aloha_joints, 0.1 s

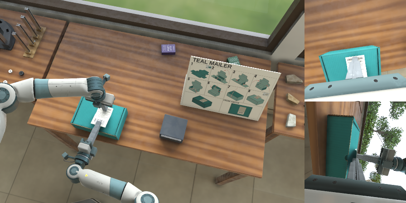R joints 57 6 -97 106 -23 -87 -1, 630 150 103, 95 25 -21, 20 5 98, 0. L joints 96 25 -112 76 100 -73 63, 716 173 96, 0 0 -100, 26 -97 0, 0. Torso joints 681. Base. Camera 441 -279 1368, 31 20 -93, 52 -85 0
[1.683, 0.434, -1.951, 1.319, 1.753, -1.271, 1.103, 0.00, 0.990, 0.101, -1.691, 1.847, -0.400, -1.525, -0.011, 0.00, 0.681, 0.000, 0.000, 0.000]

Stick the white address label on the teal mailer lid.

[1.675, 0.431, -1.953, 1.312, 1.752, -1.267, 1.098, 0.00, 0.990, 0.101, -1.690, 1.850, -0.398, -1.526, -0.013, 0.06, 0.681, 0.000, 0.000, 0.000]
